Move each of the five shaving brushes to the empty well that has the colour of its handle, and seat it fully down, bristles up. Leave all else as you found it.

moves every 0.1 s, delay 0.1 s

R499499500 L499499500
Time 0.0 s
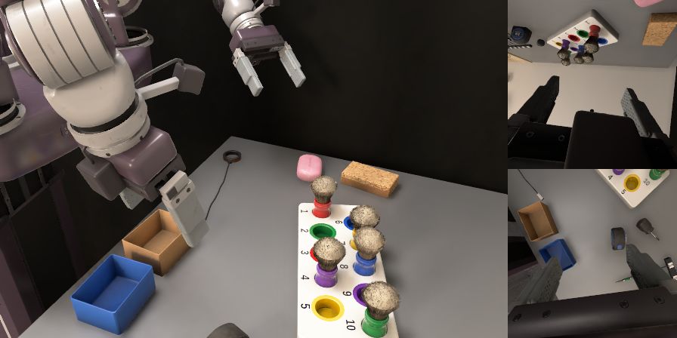C532 R477581351519595525578501437094e433471361 L515581455544558432583503556094e470482487

L500500498502502498500
L501501496504504496500
L503502492508508493500
L505503489511511490500
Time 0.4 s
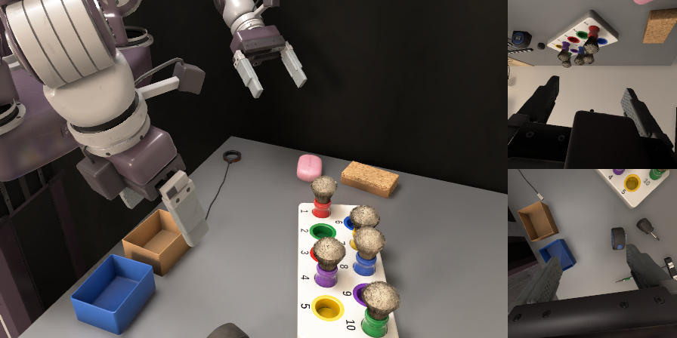C532 R477581351519595525578501437094e433470361 L516582453543560433586495551094e470482485

L507504486513514488500
L507505485514516486500
L508505484515517486500
L508506484516519485500
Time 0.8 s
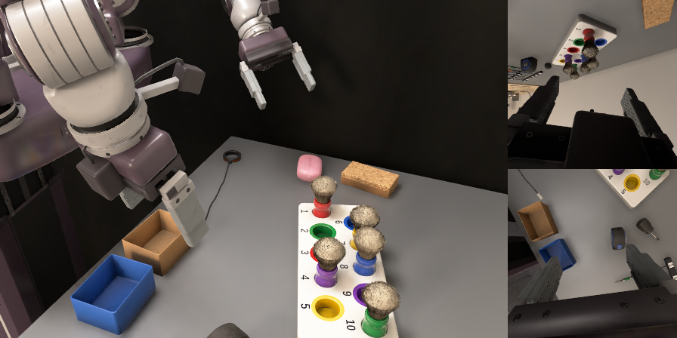C532 R477581351519595525578501437094e433470361 L520584446540566436592470527094e471483479

L508506483516520485500
L508506483516520485500
L509505482516521486500
L509505483516521486500
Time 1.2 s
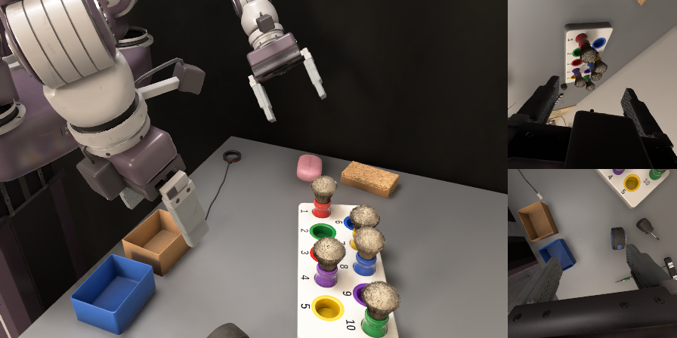C532 R477581351519595525578501437094e433470361 L524587439537572441586449491094e471484472

L508505483516522487500
L508505483515522487463
L509505482514523487500
L509506483514523488500
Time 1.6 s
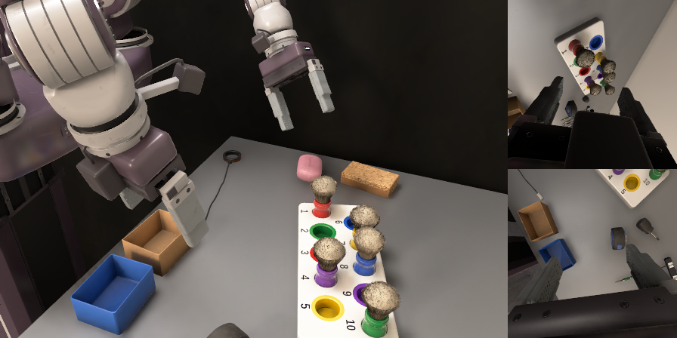C532 R477581351519595525578501437094e433470361 L528590431533578447566441453056e473486466

L509505483514523488500
L509505483514524488500
L508505483513524489500
L508504484512522491500
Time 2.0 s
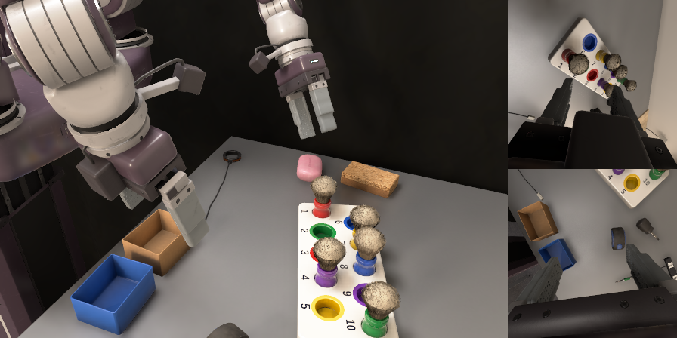C532 R477581351519595525578501437094e433470361 L532593423529583453534445424057e476488461

L508504484512522491500
L509504484512524491500
L508505483512526491500
L508505483512526491500
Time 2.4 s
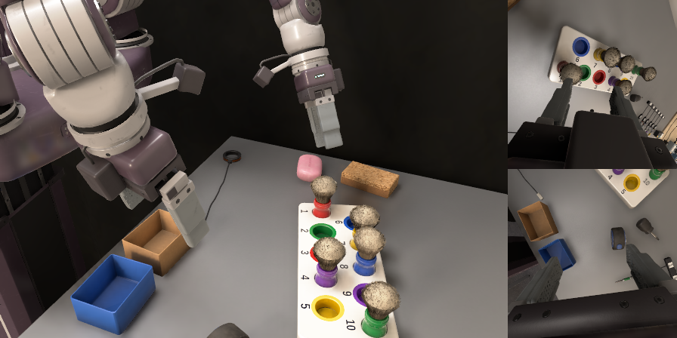C532 R477581351519595525578501437094e433470361 L536595416524588459498458409057e481490454

L509505483511526492500
L509504482511526492500
L509505482511527493500
L509505482510527493500
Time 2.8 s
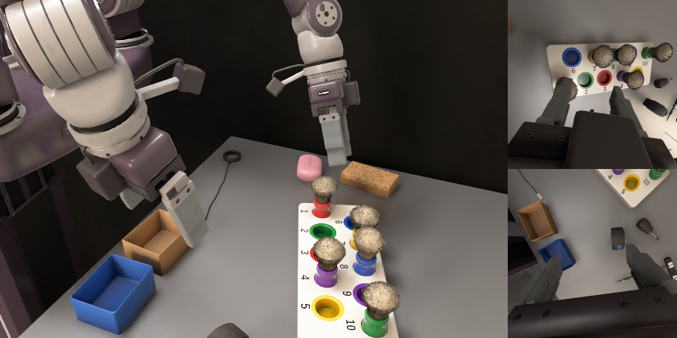C532 R477581351519595525578501437094e433470361 L540598409520592466459476412057e487493447

L509505483510527494500
L509504483510527494500
L508504484509526495500
L507504485507524496500
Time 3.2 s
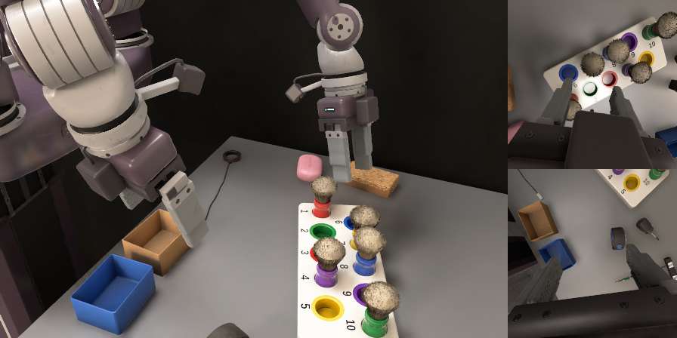C532 R477581351519595525578501437094e433470361 L544600401515595473427493432057e490498441

L506503489506519497500
L504502492504514497500
L502501496502508498500
L500499499
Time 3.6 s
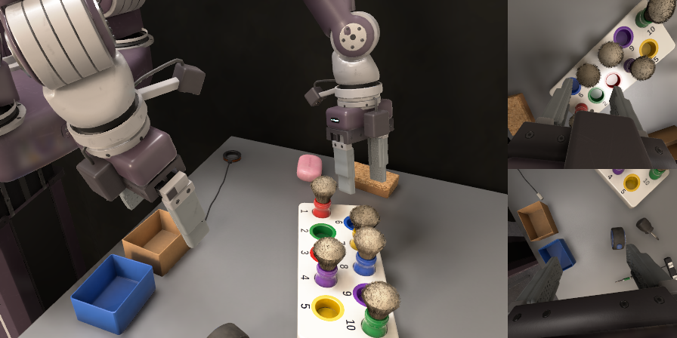C532 R477581351519595525578501437094e433470361 L546601397513596477414499449057e492502438

hold
L499499501500500500500
hold
hold
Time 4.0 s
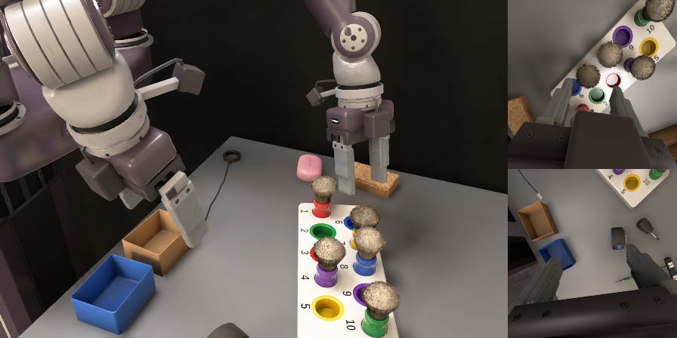C532 R477581351519595525578501437094e433470361 L546601397513597477413500450057e492502437

L501505501
L504516502500500499500
L505526501
L505532498
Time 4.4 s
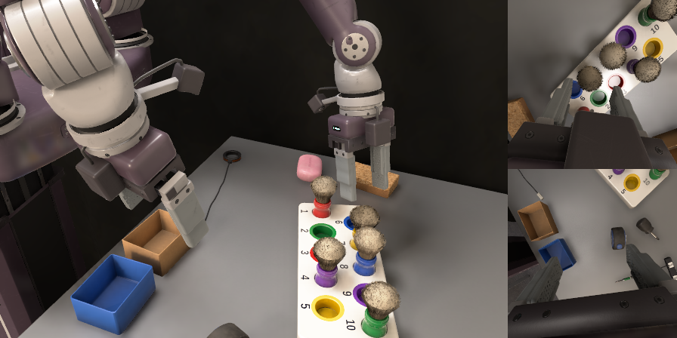C532 R477581351519595525578501437094e433470361 L548606397513596477413500450057e493505437

L504530496
L503523496
L501512498
L499504500
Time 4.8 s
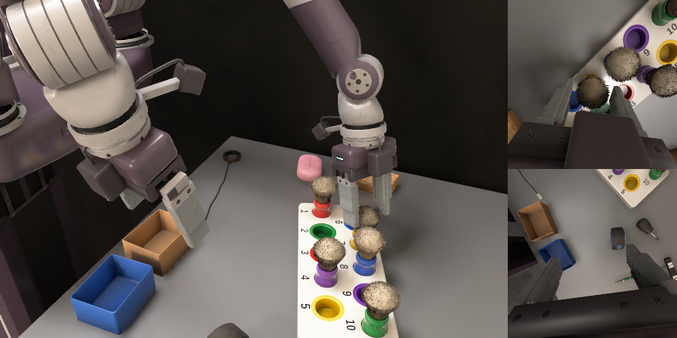C532 R477581351519595525578501437094e433470361 L550617395513597477413500450057e497515435

hold
L499499501500500499479
hold
hold
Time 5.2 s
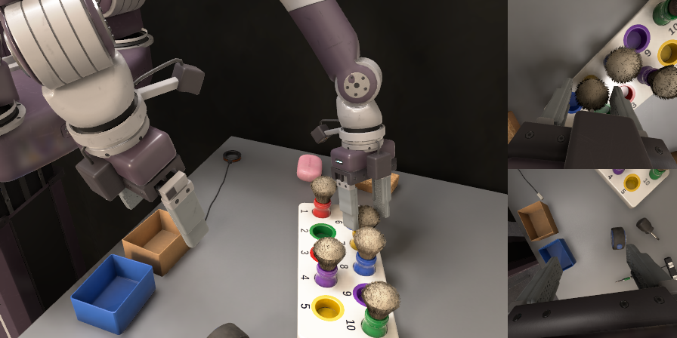C532 R477581351519595525578501437094e433470361 L550618395514596477413501450047e497516434

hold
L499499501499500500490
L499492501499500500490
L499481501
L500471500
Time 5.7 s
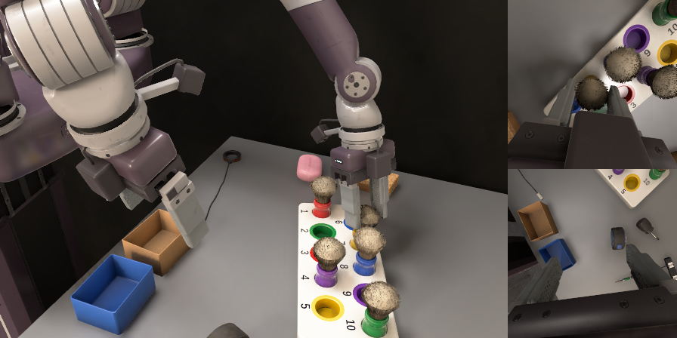C532 R477581351519595525578501437094e433470361 L549617395514596477413500450047e497515435

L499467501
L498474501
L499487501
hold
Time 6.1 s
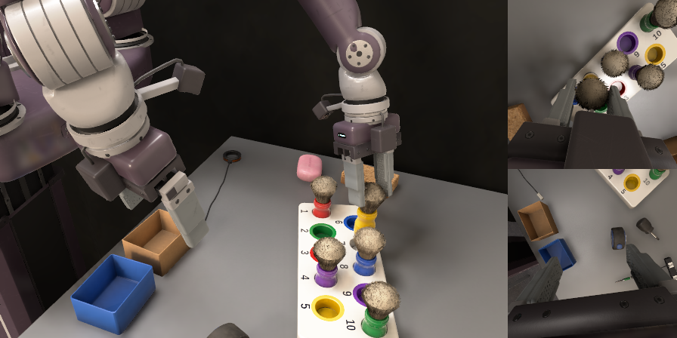C532 R477581351519595525578501437094e433470361 L549605395514596477414501450047e494507436

hold
L499499501
hold
L498496501
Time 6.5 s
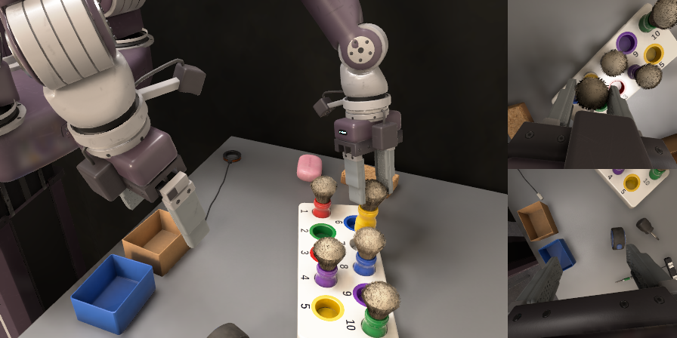C532 R477581351519595525578501437094e433470361 L550605395514596477413500450047e494506436

L499488501
L498478499
L495469494500501500500
L490466486500502500500
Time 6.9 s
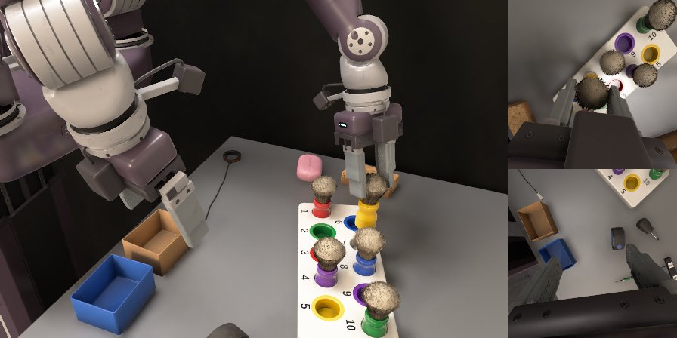C532 R477581351519595525578501437094e433470361 L549599395514596477414501450047e492501437

L483473473500502500500
L477485462500502500500
L473494456500503500500
L473498454499503499500
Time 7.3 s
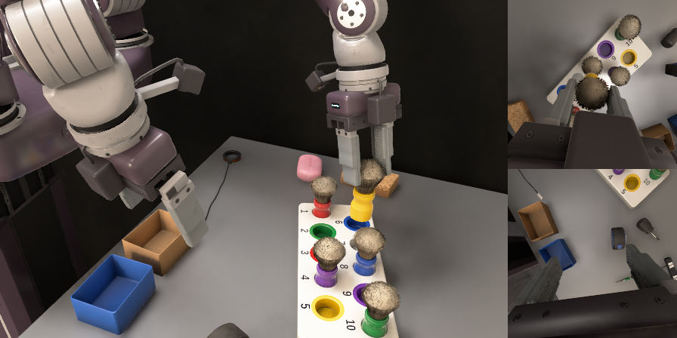C532 R477581351519595525578501437094e433470361 L543590385514596477412501452047e487498432

L473504456499503499500
L476511461
L482523472499502500500
L489532484499502500500
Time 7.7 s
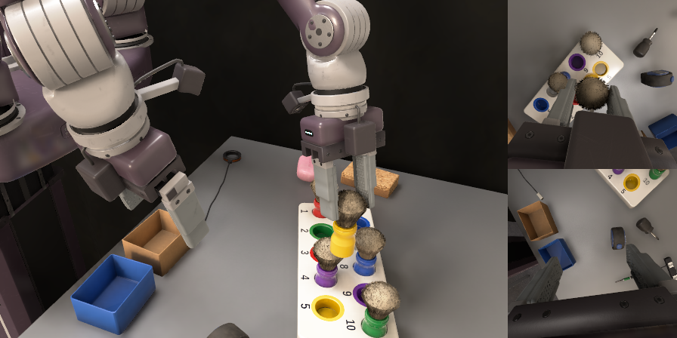C532 R477581351519595525578501437094e433470361 L533592366514596476411502455047e482502422

L495532494
L498525499
L500513502
hold
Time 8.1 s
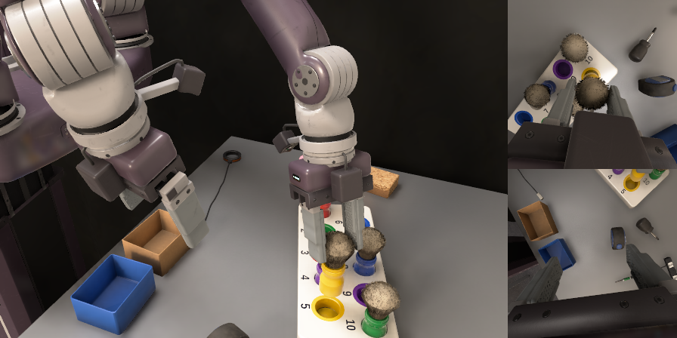C532 R477581351519595525578501437094e433470361 L530605361513596475410501457047e483511418

hold
hold
L499499501
hold
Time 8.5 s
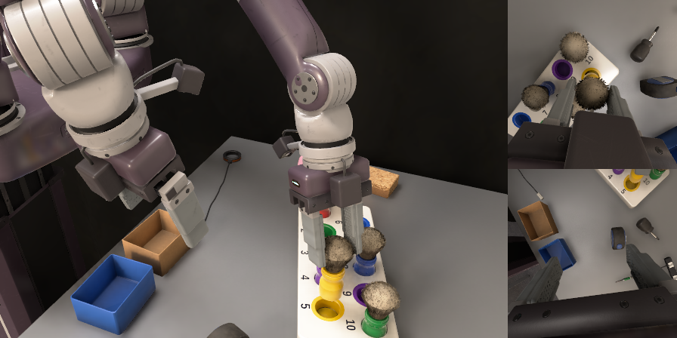C532 R477581351519595525578501437094e433470361 L530605361513596475410501457047e483511418

L499498502
hold
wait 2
L499500501
L498508501500501499500
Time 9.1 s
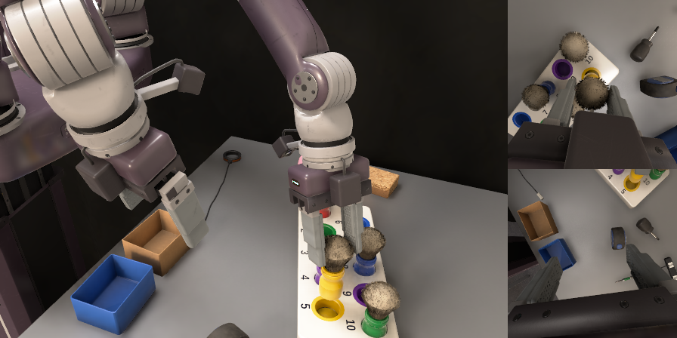C532 R477581351519595525578501437094e433470361 L530605361513596475410501457047e483511418

L497516500
L498518500
L499515501
L500513502
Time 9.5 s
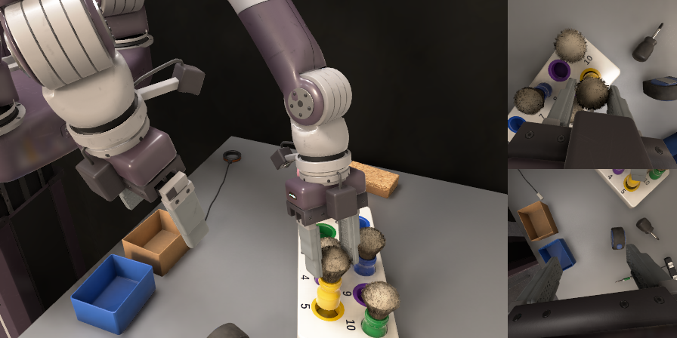C532 R477581351519595525578501437094e433470361 L530612361514596475409502458047e484516416

L499513502
L499512501
L499511501
L499506501
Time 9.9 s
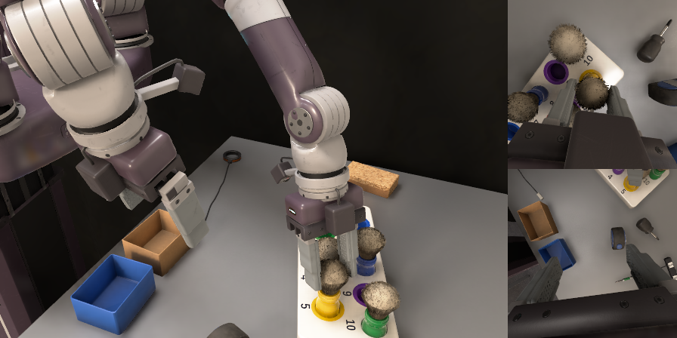C532 R477581351519595525578501437094e433470361 L530617361514596475410502457047e484519416

hold
L499500502
hold
L499500502500500500510
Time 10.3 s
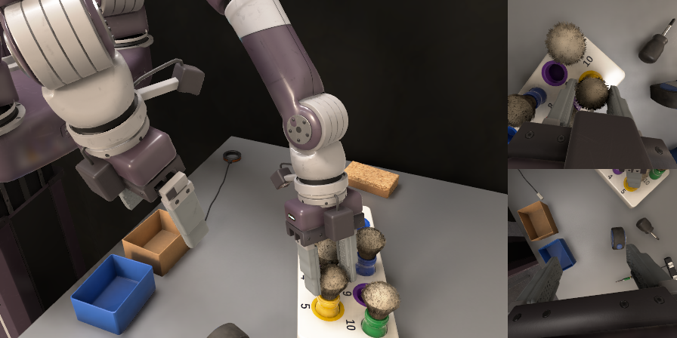C532 R477581351519595525578501437094e433470361 L530618361514596475410502457047e484520416

hold
hold
hold
L499497502
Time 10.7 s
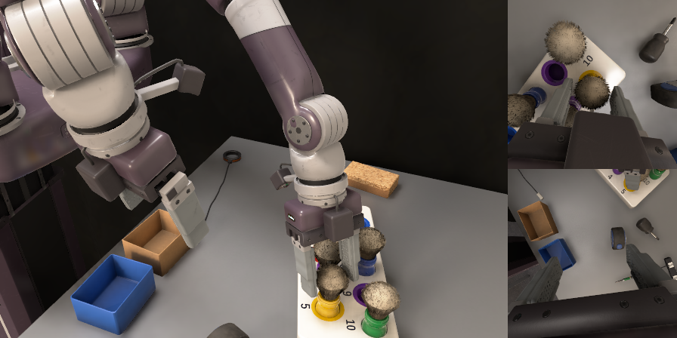C532 R477581351519595525578501437094e433470361 L530619361514596475410502457057e484521416

L498488504
L497477506499500499500
L501463505494496497500
R499499502 L506457503490493496500
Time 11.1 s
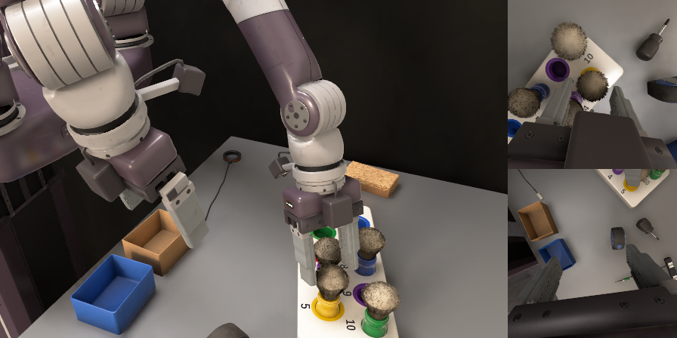C532 R477581351519595526578501437094e433470361 L529610362517595472410503456057e483512418

L517467496489492495500
L526486490490492495500
L528503487491493496500
L523510489493495497500
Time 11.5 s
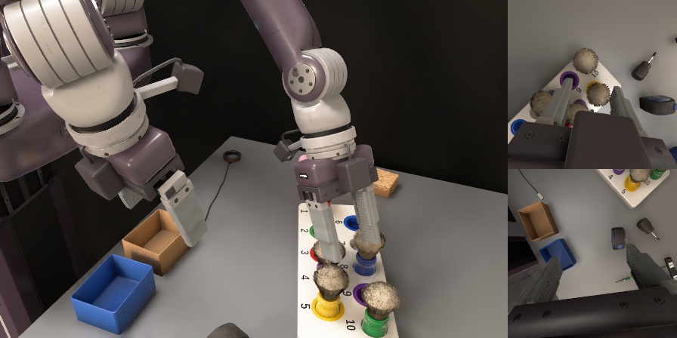C532 R477581351519595525578501437094e433470361 L537602360525589462415501447057e483508421

L512508495496497498500
L503502500498499498500
hold
hold
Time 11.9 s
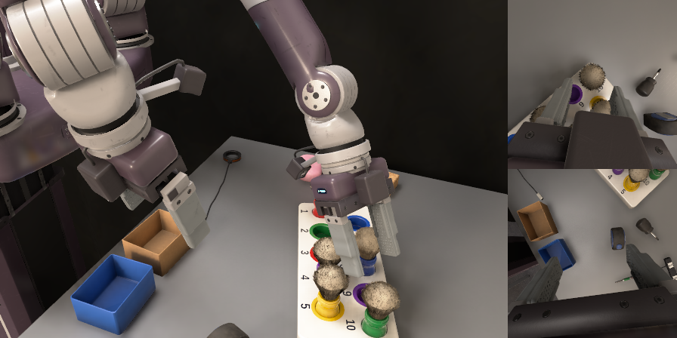C532 R477581351519595525578501437094e433470361 L542605357529586459417501444057e485513420

L502506496
L505515491
L507522489
L507522489499500500500
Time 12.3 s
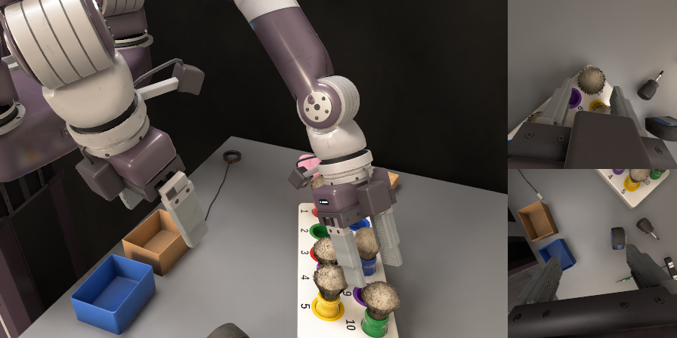C532 R477581351519595525578501437094e433470361 L543609355529586459417501444057e486517419

L505519491
L503513494
L501506497
hold
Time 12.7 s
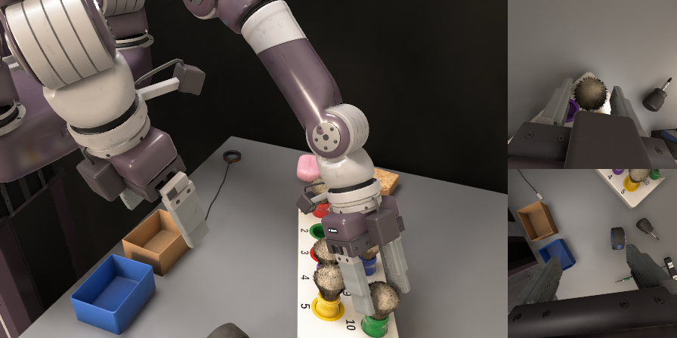C532 R477581351519595525578501437094e433470361 L546617351529586458417500444057e488528417

hold
L500499501500500500478
hold
L499499502
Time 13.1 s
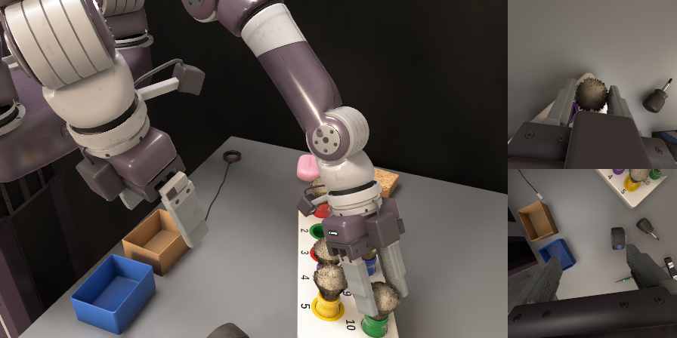C532 R477581351519595525578501437094e433470361 L546617351529586458417500444047e488529416

hold
L499497501500500500490
L499487501
L499476501
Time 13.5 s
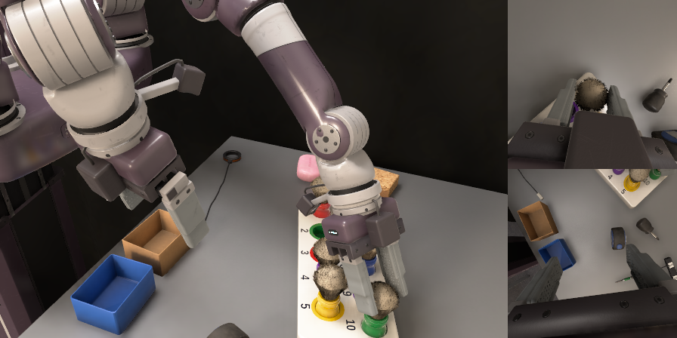C532 R477581351519595526578501437094e433470361 L546615351529586458417500444047e488527416

L499469501
L499468501
L499478502
hold
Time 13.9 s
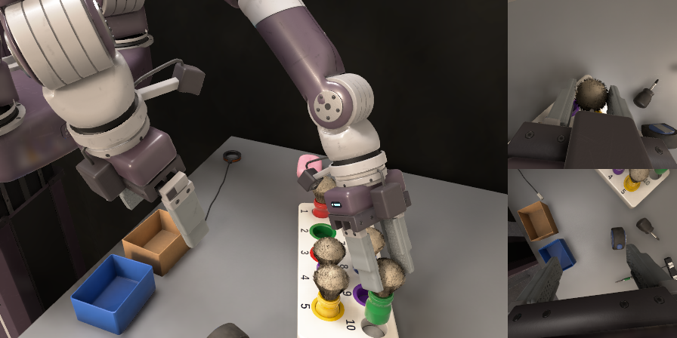C532 R477581351519595526578501437094e433470361 L545604351529586458417500444047e487520417

hold
hold
L499489502
L498479505499501500500
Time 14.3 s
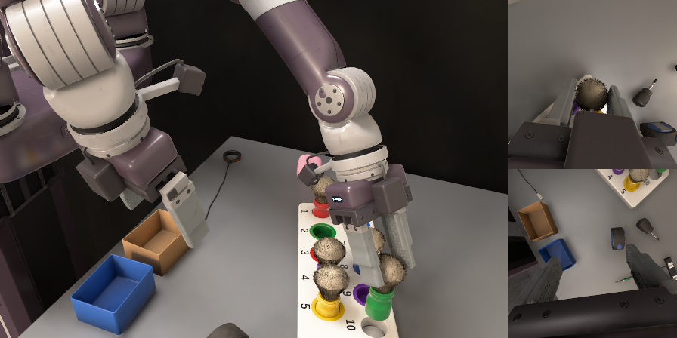C532 R477581351519595526578501437094e433470361 L545603351529586458417500444047e486517418

L497471512499502500500
L495469521500503500500
L493471532500503500500
L491478542500503500500
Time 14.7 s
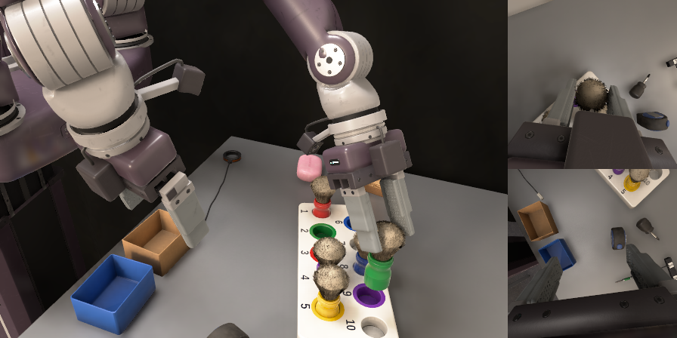C532 R477581351519595526578501437094e433470361 L544592357528586457416500446047e485509422

L489487550500504501500
L489494554500504501500
L488499555500504501500
L488503554500504501500
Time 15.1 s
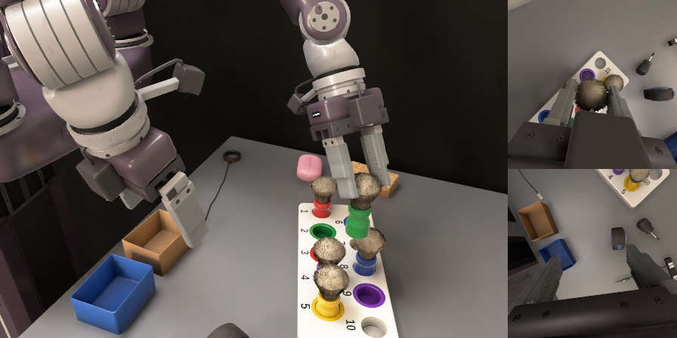C532 R477581351519595526578501437094e433470361 L540587379525585454413500451047e481495437

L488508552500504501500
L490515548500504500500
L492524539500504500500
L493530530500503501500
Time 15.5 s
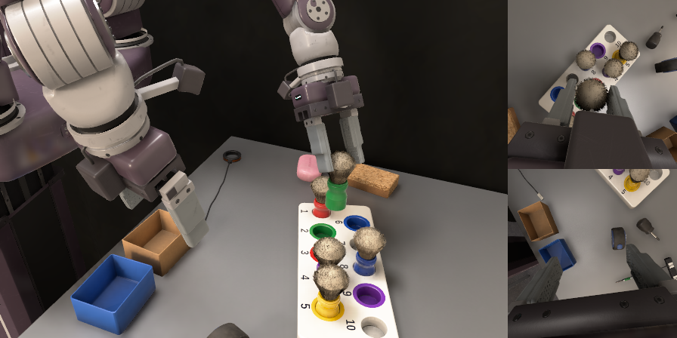C532 R477581351519595526578501437094e433470361 L536594398522585452410499457047e478496449

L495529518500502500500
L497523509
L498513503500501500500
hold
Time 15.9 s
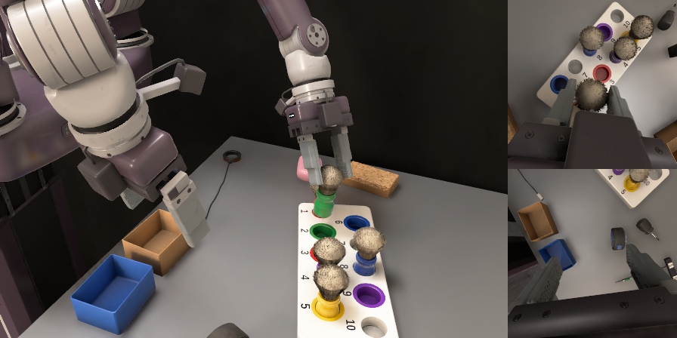C532 R477581351519595525578501437094e433470361 L535604403521585452409499459047e480503450

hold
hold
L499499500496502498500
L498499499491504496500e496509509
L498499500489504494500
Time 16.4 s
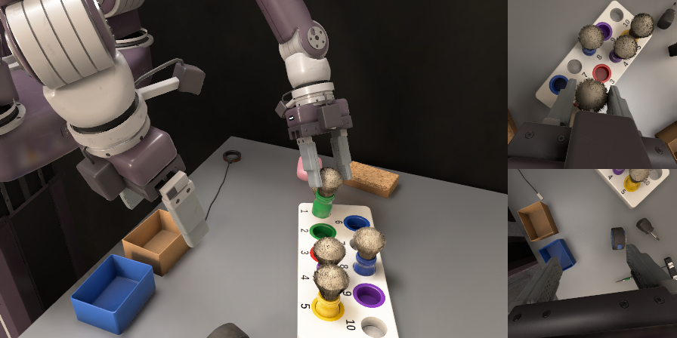C532 R477581351519595525578501437094e433471361 L534604403521583448408499461047e479505452

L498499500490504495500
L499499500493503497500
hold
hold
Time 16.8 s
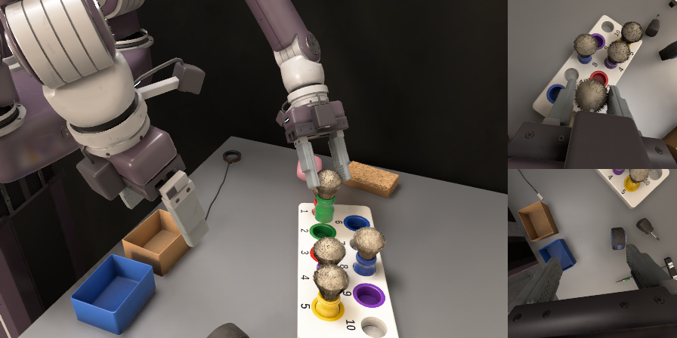C532 R477581351519595525578501437094e433471361 L534604403523575438406500465047e478509455

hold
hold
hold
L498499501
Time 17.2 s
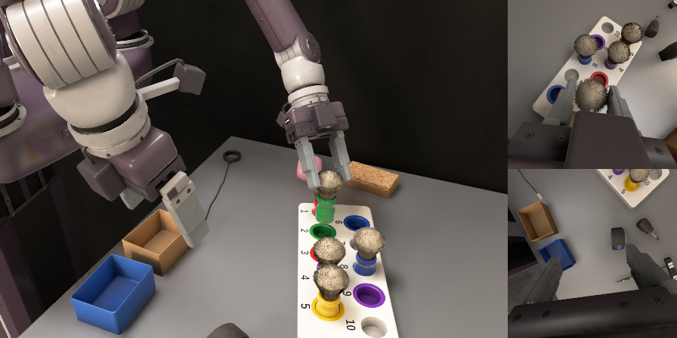C532 R477581351519595525578501437094e433471361 L534604403523575438406500465047e478509455

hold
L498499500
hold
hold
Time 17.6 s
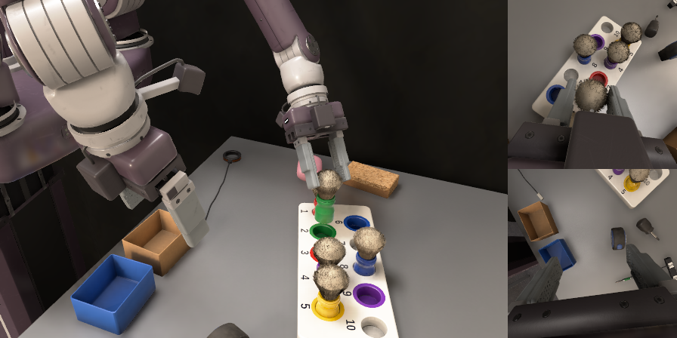C532 R477581351519595525578501437094e433471361 L534604402523575438406500465047e477509455

L499499501
L499503501
L500511501
L500516501
L500516501
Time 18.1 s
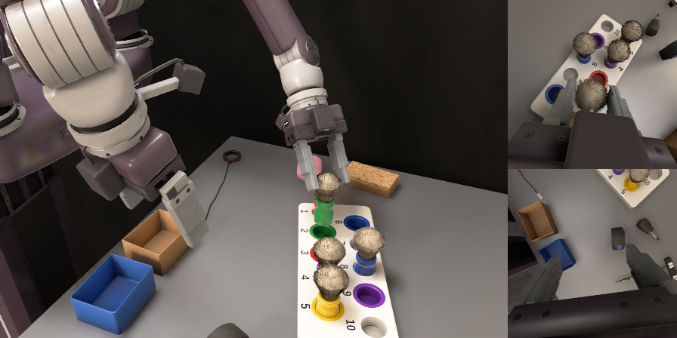C532 R477581351519595525578501437094e433471361 L534606402523575438406500466047e478511455

L499514501
L498513501
L498513501
L499512501
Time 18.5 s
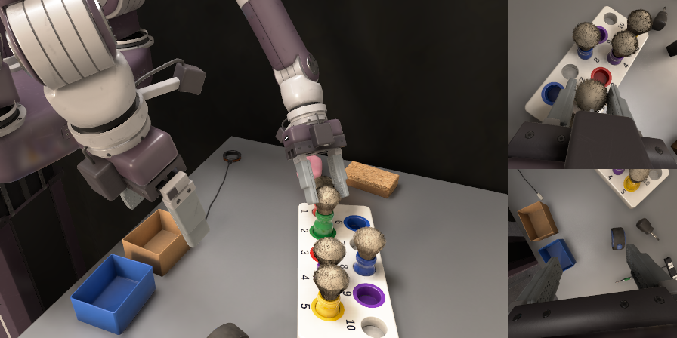C532 R477581351519595525578501437094e433471361 L534613402523575438406500466047e480518454

L499509501
L499504501
hold
hold
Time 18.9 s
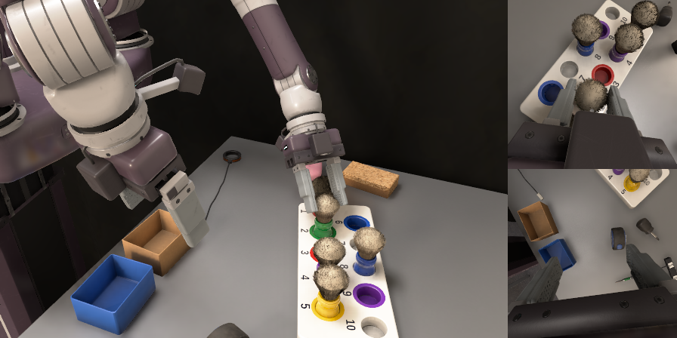C532 R477581351519595525578501437094e433471361 L534617402523574437406500465047e480520454

L499500501500500500510
hold
hold
hold
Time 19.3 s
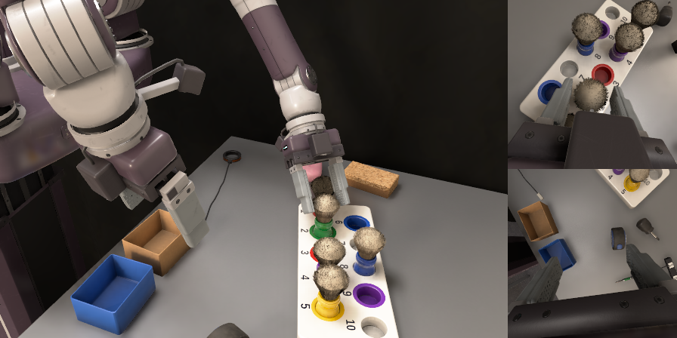C532 R477581351519595525578501437094e433471361 L534617403523574437406500465057e480520454

L498494503
L496487509
L496479512502498501500
L498473511505493504500
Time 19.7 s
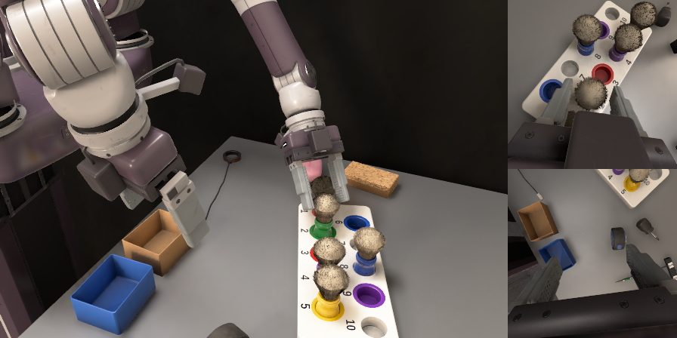C532 R477581351519595525578501437094e433471361 L534615404523574437406500465057e479518455

L502473502507489506500
L507478490509486507500
L511485480510485508500
L513491476511484508500
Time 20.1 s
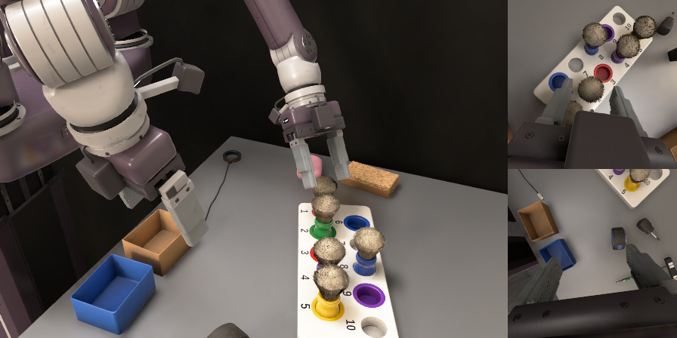C532 R477581351519595525578501437094e433471361 L535604404526583450414497450057e480503449

L513496475510485507500
L513499475509485506500
L512500475508486506500
L512502474508486506500
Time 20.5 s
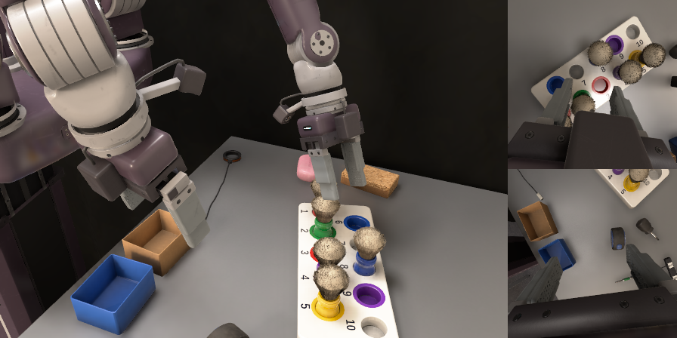C532 R478581351519595525578501437094e433471362 L540603393525591468427496432057e489497434

L513504476508486505500
L512503481507488504500
L508502487505491502500
L504501494502495501500
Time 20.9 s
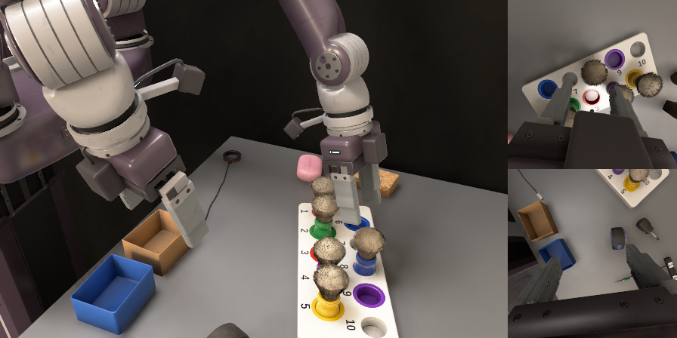C532 R477581351519595525578501437094e432471362 L545605385522596481439498421057e491504427

hold
hold
hold
hold
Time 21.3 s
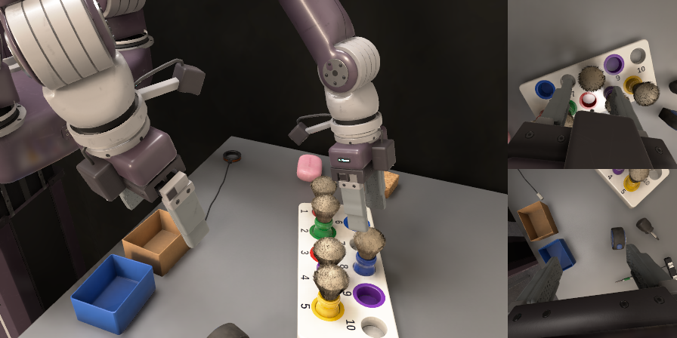C532 R477581351519595525578501437094e432471361 L546606383522596484443499418057e491506425

hold
L500499500
hold
hold
L500500501
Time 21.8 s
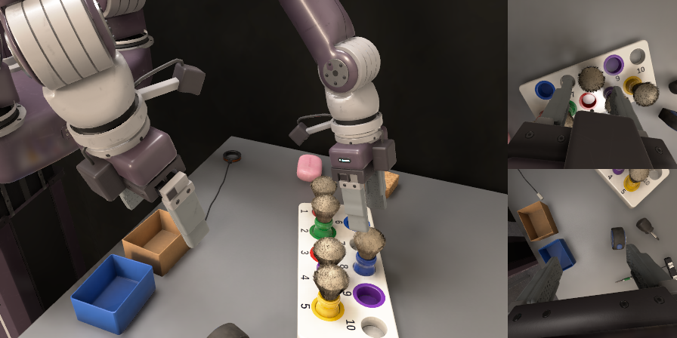C532 R477581351519595525578501437094e433471361 L546606383522596484443499418057e491507425

L501506501
L503514500
L505520498
L505522498
